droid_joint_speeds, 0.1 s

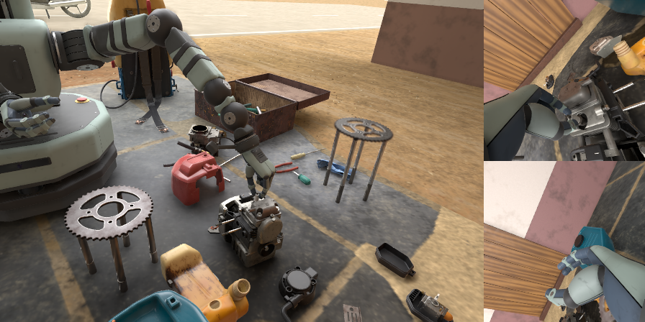R joints 61 8 89 121 -79 62 -63, 473 111 423, 48 83 29, 86 -37 -37, 34, tips 13 16 105, 19 63 105, 6 62 105, -9 34 55. L joints 120 38 0 67 8 -11 -21, 604 513 192, 0 -1 -100, -92 -39 0, 2, tips 13 -30 104, 13 -52 105, 6 -37 54, -8 -34 49. Torso joints 17. Camera 1103 145 646, -73 46 -51, 50 86 6

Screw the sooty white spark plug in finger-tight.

[0.00, 0.00, 0.00, 0.00, 0.00, -0.01, 0.01, 0.58, 0.000, 0.000, 0.000, 0.000, 0.000, 0.000, 0.000, 0.000, 0.000, 0.000, 0.000, 0.000, -0.42, -0.51, 0.48, -0.46, 1.57, -0.13, 1.74, 0.95, -0.005, 0.025, 0.001, 0.000, 0.000, 0.000, 0.000, 0.000, 0.019, 0.000, 0.005, 0.017, 0.003]
